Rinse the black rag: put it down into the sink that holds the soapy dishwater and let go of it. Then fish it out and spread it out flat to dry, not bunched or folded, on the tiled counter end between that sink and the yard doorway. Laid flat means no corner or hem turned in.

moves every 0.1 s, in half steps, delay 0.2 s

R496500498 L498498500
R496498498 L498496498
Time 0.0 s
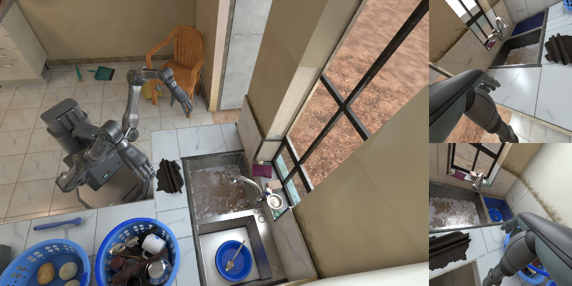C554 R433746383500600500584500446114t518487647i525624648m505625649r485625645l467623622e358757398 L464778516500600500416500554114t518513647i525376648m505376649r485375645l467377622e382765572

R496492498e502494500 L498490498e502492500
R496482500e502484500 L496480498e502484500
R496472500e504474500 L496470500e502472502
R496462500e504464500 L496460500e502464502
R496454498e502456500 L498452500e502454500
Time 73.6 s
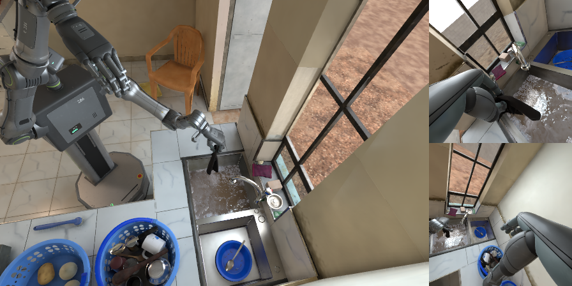C554 R433611383500600500584500446114t518487647i525624648m505625649r485625645l467623622e357622399 L523763425501600501401501516000t521446644i526430650m505438647r485440645l468437630e456765479

hold
hold
hold
hold
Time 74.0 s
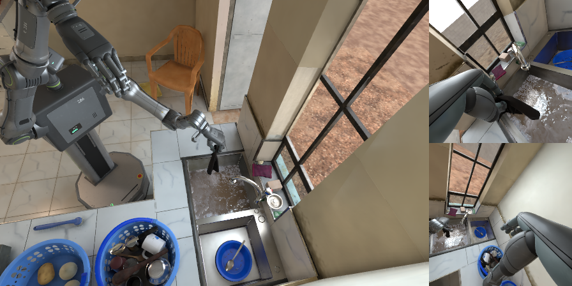C554 R433611383500600500584500446114t518487647i525624648m505625649r485625645l467623622e357622399 L523763425501600501401501516000t521446644i526430650m505438647r485440645l468437630e456765479

hold
L486504514
L474512530
L460524552498498498500
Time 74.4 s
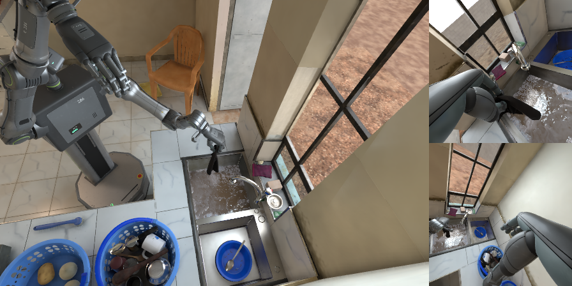C554 R433611383500600500584500446114t518487647i525624648m505625649r485625645l467623622e357622399 L523763425501600501401501516000t521446644i526430650m505438647r485440645l468437630e456765479

L448530568498496498500
L438538582496496492500
L432540586494496488500
L430544590492494482500
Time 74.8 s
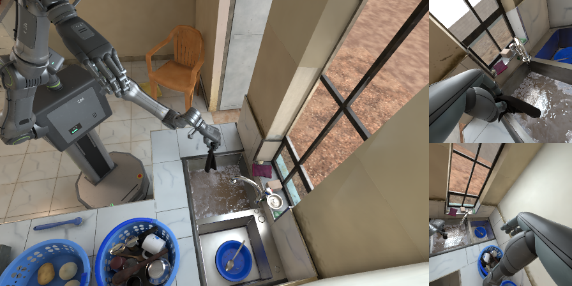C554 R433611383500600500584500446114t518487647i525624648m505625649r485625645l467623622e357622399 L517767434502600499401502515000t521446644i526430650m505438647r485440645l468437630e454771486

L430544588492494482500
L434548588494494486500
L438550584496492492500
L446552580498492498500
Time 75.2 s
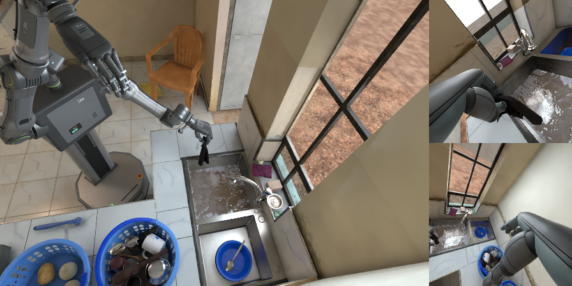C554 R433611383500600500584500446114t518487647i525624648m505625649r485625645l467623622e357622399 L506774448513599495402513511000t521446644i526430650m505438647r485440645l468437630e446786501

L450554574500490500500
L454556570502490502500
L458558568502488504500
L462560566504488508500
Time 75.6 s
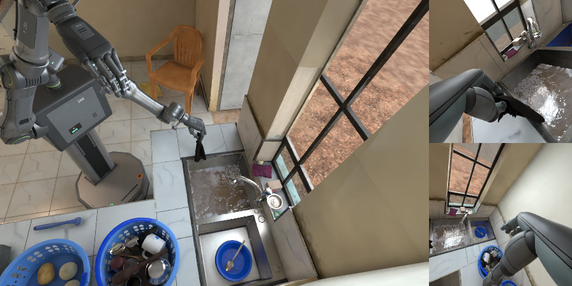C554 R433611383500600500584500446114t518487647i525624648m505625649r485625645l467623622e357622399 L498783462516599494402516506000t521446644i526430650m505438647r485440645l468437630e438796516

L464562566504488514500
L464562564504488514500
L466560564502488510500
L468556562504488510500
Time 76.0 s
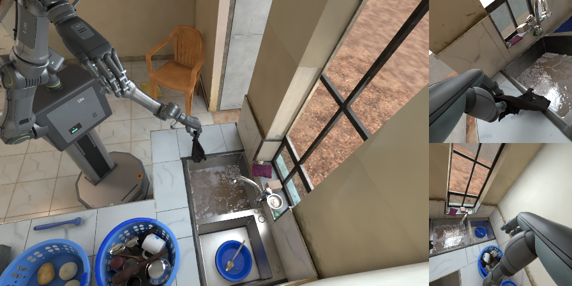C554 R433611383500600500584500446114t518487647i525624648m505625649r485625645l467623622e357622399 L491794473511599497401511500000t521446644i526430650m505438647r485440645l468437630e430801528

L472552558504490514500
L474548554504492514500
L474544550502492508500
L474542550502494504500
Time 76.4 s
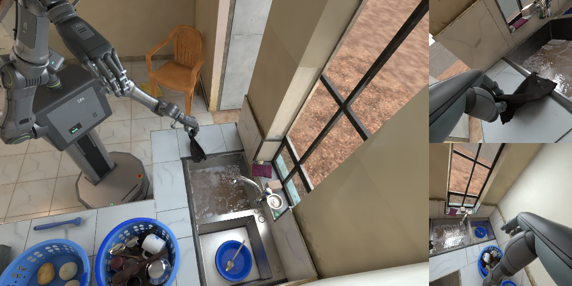C554 R433611383500600500584500446114t518487647i525624648m505625649r485625645l467623622e357622399 L486804483504600499400504493000t521446644i526430650m505438647r485440645l468437630e423804539

L474540550500494500500
L476540550500494500500
L476540550500494500500
L478536544500494500500
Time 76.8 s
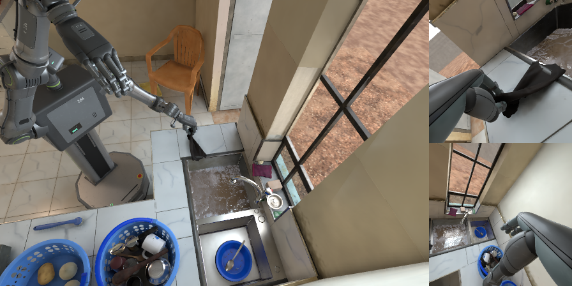C554 R433611383500600500584500446114t518487647i525624648m505625649r485625645l467623622e357622398 L482812492502600500401502490000t521446644i526430650m505438647r485440645l468437630e417804549

L482530538
L486518524500496500500
L492508512
hold
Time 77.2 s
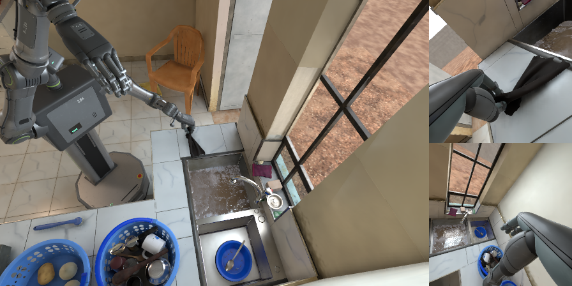C554 R433611383500600500584500446114t518487647i525624648m505625649r485625645l467623622e357622398 L479818499502600500401502487000t521446644i526430650m505438647r485440645l468437630e409804558

hold
hold
hold
hold
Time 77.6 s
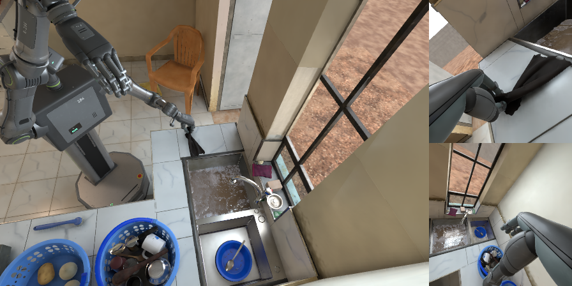C554 R433611383500600500584500446114t518487647i525624648m505625649r485625645l467623622e357622398 L479819500502600500401502486000t521446644i526430650m505438647r485440645l468437630e408804560

hold
hold
hold
hold
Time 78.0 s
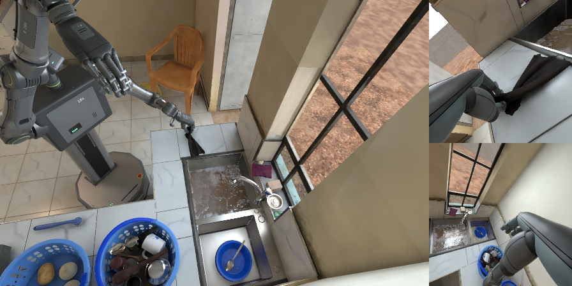C554 R433611383500600500584500446114t518487647i525624648m505625649r485625645l467623622e357622398 L479819500502600500401502486000t521446644i526430650m505438647r485440645l468437630e408804560

hold
hold
L496500508
L494502516
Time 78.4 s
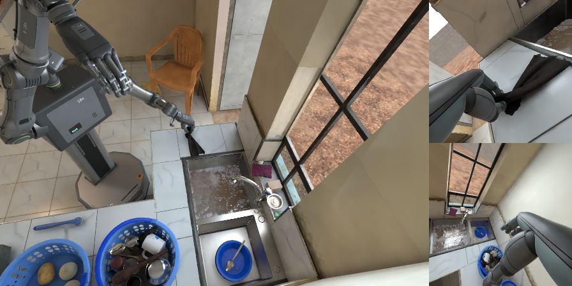C554 R433611383500600500584500446114t518487647i525624648m505625649r485625645l467623622e357622398 L479819500502600500401502486000t521446644i526430650m505438647r485440645l468437630e408804560

L494504524
L494504524t502476488
Lt500487494i498514495m500498500r500493500l499494501
L496498508t498511501i498496498m499485501r500484501l499485501
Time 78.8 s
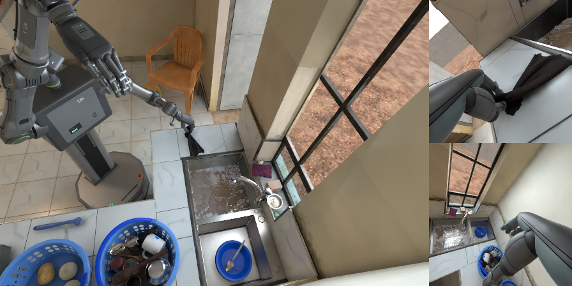C554 R433611383500600500584500446114t518487647i525624648m505625649r485625645l467623622e357622398 L478819503502600500401502486000t521446644i526430650m505438647r485440645l468437630e407803563

Lt497528504i499485500m499479502r500480501l499481500
Lt498531504i499482500m500483502r500480500l500483499
L498498500t499522502m500488501r500488499l500489499
Lt500507500i500495499l501493499
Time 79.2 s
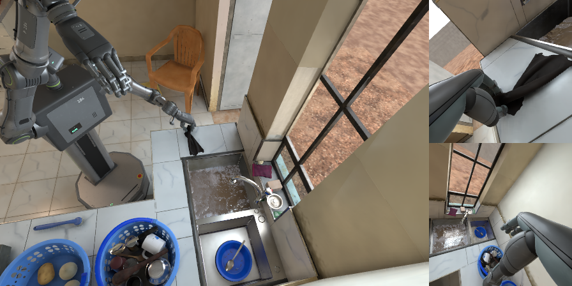C554 R433611383500600500584500446114t518487647i525624648m505625649r485625645l467623622e357622398 L478820504502600500401502486023t518462647i525422649m505421648r485422646l467420631e406801566

hold
Li500501500
hold
hold
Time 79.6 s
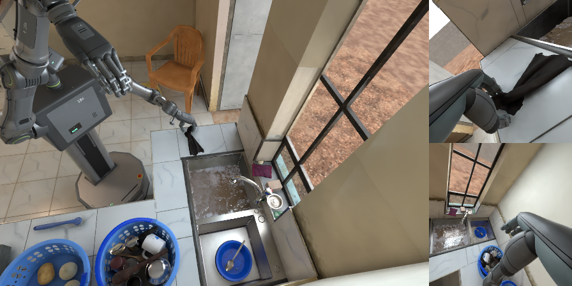C554 R433611383500600500584500446114t518487647i525624648m505625649r485625645l467623622e357622398 L478820504502600500401502486045t518476648i525413649m505413649r485413645l468411630e406801566

hold
hold
L498478500
L498458500
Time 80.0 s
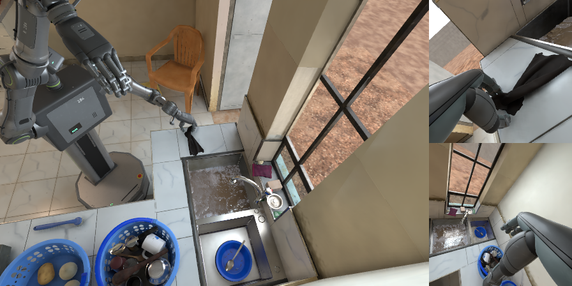C554 R433611383500600500584500446114t518487647i525624648m505625649r485625645l467623622e357622398 L478820504502600500401502486044t518475648i525414649m505413649r485413645l468411630e406801566

L498432500
L498416498
L502410496500508500500
L506414494502516500500t500502500i500498500m500498500r500498500l500498500
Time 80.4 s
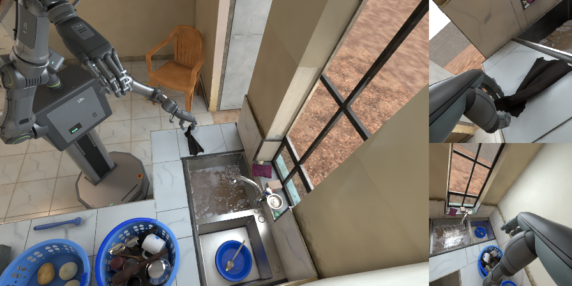C554 R433611383500600500584500446114t518487647i525624648m505625649r485625645l467623622e357622398 L478813504502600500401502486044t518475648i525414649m505413649r485413645l468411630e410798567

L514432492502528500500t500505500i500494500m500495500r500494500l500494500
L520450488500536500500t500508500i500491500m500492500r500491500l500491500
L524468488500542502500t500510500i500490500m500490500r500490500
L526476488500546500500t500508500i500492500m500492500r500492500l500493500
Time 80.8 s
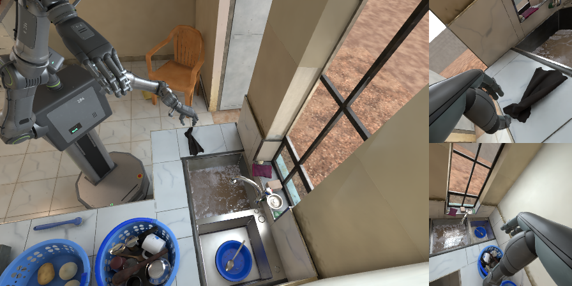C554 R433611383500600500584500446114t518487647i525624648m505625649r485625645l467623622e357622398 L480800503502600500400502496051t518478648i525410649m505410649r485409645l468407630e421786573

L526478486498548500500t500505500
L528480486498548500500
L528480486498548500500
L528482486498548500500
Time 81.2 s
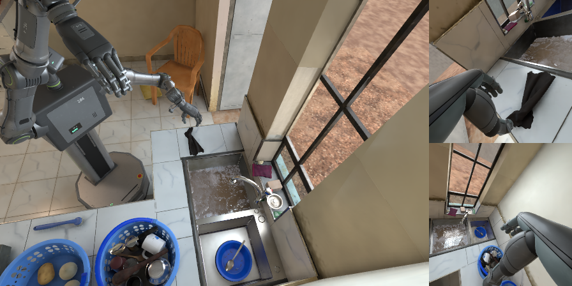C554 R433611383500600500584500446114t518487647i525624648m505625649r485625645l467623622e357622398 L485796501502600500403501522069t518487648i525400649m505401649r485400645l468398630e426774580

L528482486498548498500
L526482486498546498500
L526482486498546498500
L528482486498546498500
